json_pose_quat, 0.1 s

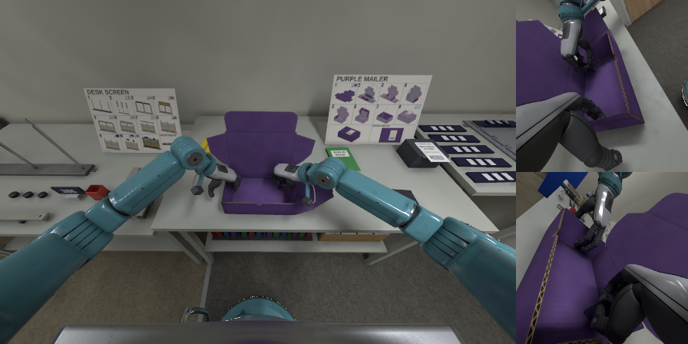R 536 -78 35, 21 12 -97, 58 79 22, 0, tips 16 34 107, 20 48 107, 7 46 59. L 491 126 47, -4 25 -97, -46 86 24, 69, tips 15 -10 124, 22 -85 126, 4 -101 125. Base. Head 0 50. Camera 149 0 560, 65 0 -76, 0 -100 0
{"right": {"position": [0.536, -0.078, 0.035], "rotation": [0.080, 0.314, 0.942, 0.091], "gripper": 0.000, "thumb": [0.016, 0.034, 0.107], "index": [0.020, 0.048, 0.107], "middle": [0.007, 0.046, 0.059]}, "left": {"position": [0.491, 0.126, 0.047], "rotation": [0.010, -0.235, 0.964, 0.125], "gripper": 0.069, "thumb": [0.015, -0.010, 0.124], "index": [0.022, -0.085, 0.126], "middle": [0.004, -0.101, 0.125]}, "base": [0.000, 0.000, 0.000], "head": [0.001, 0.872]}

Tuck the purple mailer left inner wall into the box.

{"right": {"position": [0.534, -0.081, 0.014], "rotation": [0.065, 0.315, 0.943, 0.089], "thumb": [0.018, 0.044, 0.099], "index": [0.023, 0.033, 0.095], "middle": [0.007, 0.045, 0.063]}, "left": {"position": [0.501, 0.132, 0.040], "rotation": [0.014, -0.159, 0.982, 0.099], "gripper": 0.061, "thumb": [0.015, -0.021, 0.124], "index": [0.021, -0.087, 0.125]}, "head": [0.004, 0.873]}
